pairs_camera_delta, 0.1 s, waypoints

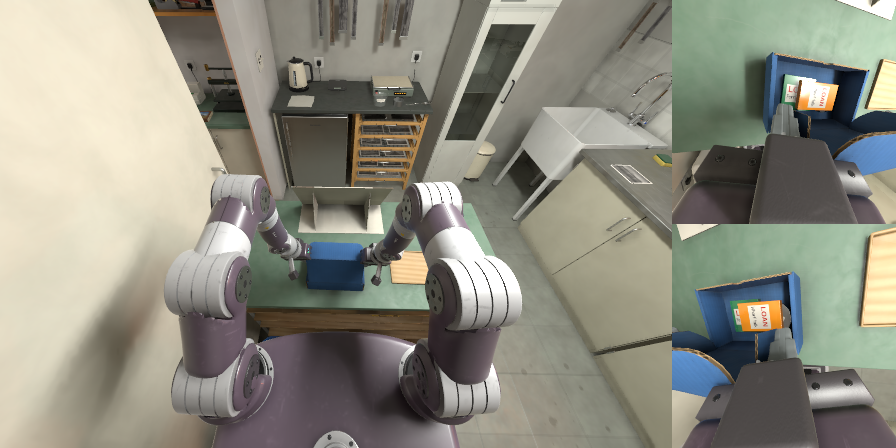R 110 147 883, -26 36 90, 97 13 23, 0. L -109 133 891, 28 37 88, 96 -7 -28, 0. Base. Head 0 52. Camera 1794, 0 -62 -78

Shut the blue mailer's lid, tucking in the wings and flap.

R: position x=+1 y=-6 z=+28 rotation rx=-8.1 ry=-0.7 rz=-0.1 | L: position x=+0 y=-4 z=+30 rotation rx=-8.1 ry=-0.4 rz=+0.3 | base forward=+0 left=+1 turn_left=+0.0 | head pan=+0.3 tilt=-0.1
